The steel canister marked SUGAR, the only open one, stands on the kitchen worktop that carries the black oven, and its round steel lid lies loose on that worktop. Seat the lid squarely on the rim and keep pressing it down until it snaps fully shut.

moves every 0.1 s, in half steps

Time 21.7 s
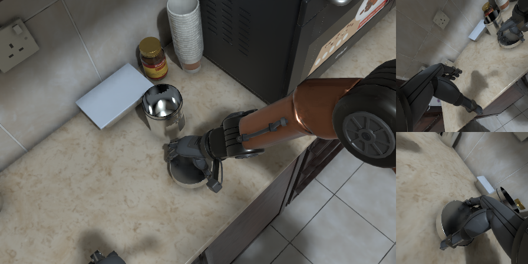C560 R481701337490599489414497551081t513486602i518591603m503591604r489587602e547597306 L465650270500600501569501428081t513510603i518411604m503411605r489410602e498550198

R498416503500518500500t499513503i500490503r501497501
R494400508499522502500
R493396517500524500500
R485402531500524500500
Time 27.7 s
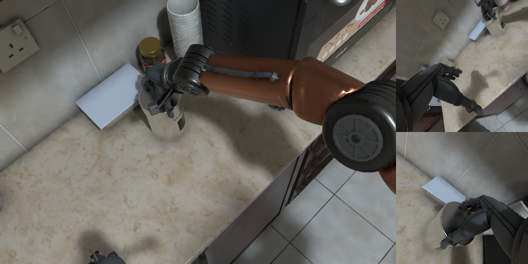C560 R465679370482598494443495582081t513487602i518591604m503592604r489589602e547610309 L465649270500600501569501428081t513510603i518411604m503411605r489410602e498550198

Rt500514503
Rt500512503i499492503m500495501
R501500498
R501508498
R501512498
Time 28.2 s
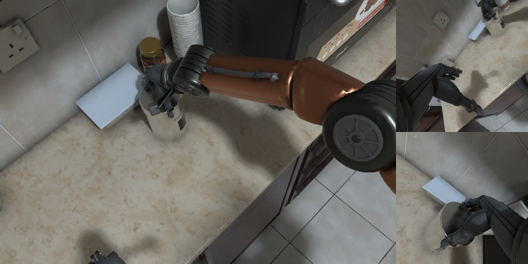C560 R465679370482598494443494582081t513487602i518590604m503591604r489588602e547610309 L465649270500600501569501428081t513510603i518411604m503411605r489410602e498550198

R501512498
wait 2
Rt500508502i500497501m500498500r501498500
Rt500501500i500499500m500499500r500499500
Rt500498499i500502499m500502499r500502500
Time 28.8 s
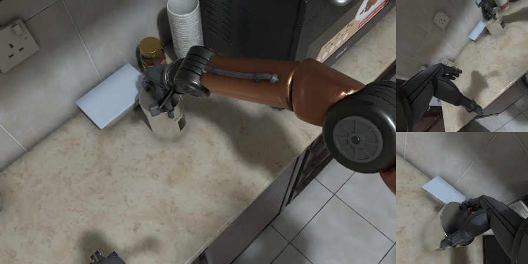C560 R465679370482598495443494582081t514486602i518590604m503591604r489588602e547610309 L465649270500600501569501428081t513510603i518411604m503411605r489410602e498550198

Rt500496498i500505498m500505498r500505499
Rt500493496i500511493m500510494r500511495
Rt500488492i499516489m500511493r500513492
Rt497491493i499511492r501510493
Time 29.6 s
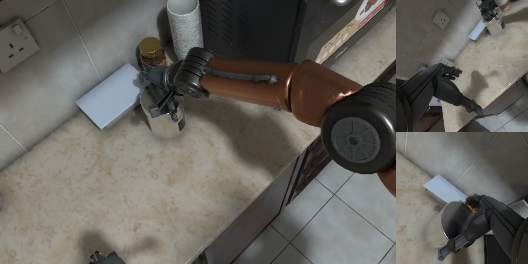C560 R465681369482598494443495582081t513475595i518604595m503604596r490604593e547611309 L465649270500600501569501428081t513510603i518411604m503411605r489410602e498550198

R500476500
R501456498e514474505
R505440493e518458505
R509430491e518444498
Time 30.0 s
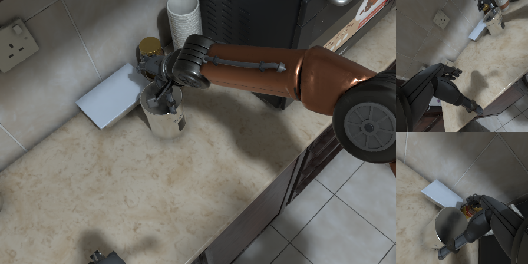C560 R466670369482598494443495582081t513475595i518604595m503604596r490605593e549605310 L465649270500600501569501428081t513510603i518411604m503411605r489410602e498550198

R511424484
R514428480
R514440480
R511462484
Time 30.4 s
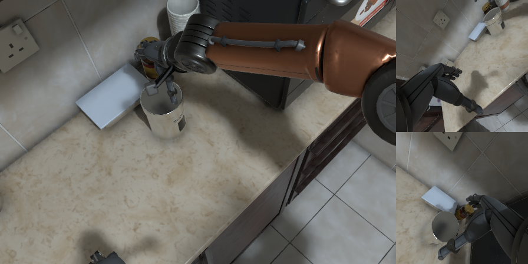C560 R469657365482598494443495582081t513475595i518604595m503604596r490605593e553592308 L465649270500600501569501428081t513510603i518411604m503411605r489410602e498550198

R506482492
hold
hold
hold
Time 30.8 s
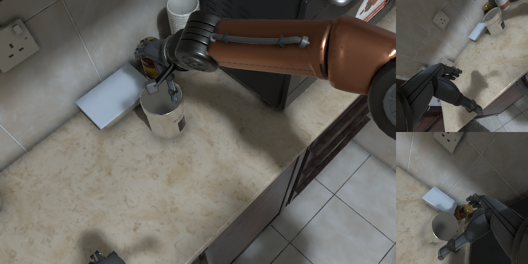C560 R469656364482598494443495582081t513475595i518604595m503604596r490605593e554589308 L465649270500600501569501428081t513510603i518411604m503411605r489410602e498550198

hold
hold
hold
hold
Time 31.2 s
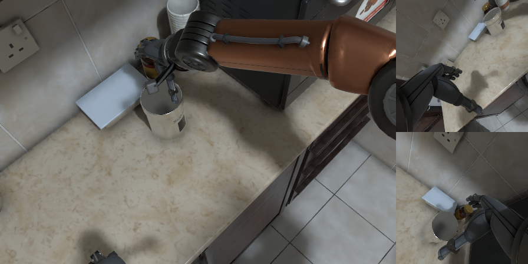C560 R469656364482598494443495582081t513475595i518604595m503604596r490605593e554589308 L465649270500600501569501428081t513510603i518411604m503411605r489410602e498550198

done
